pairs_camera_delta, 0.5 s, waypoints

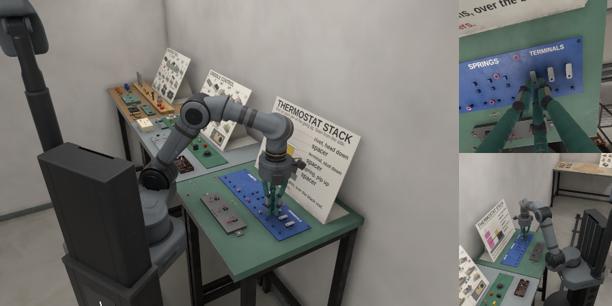R 141 188 1084, 1 88 48, 86 24 -46, 14. Base. Camera 713, -1 -88 -48

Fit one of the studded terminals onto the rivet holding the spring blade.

position x=-21 y=-18 z=-16 rotation rx=+0.0 ry=+0.9 rz=+0.3 grip=-14 | base forward=+0 left=+0 turn_left=+0.0
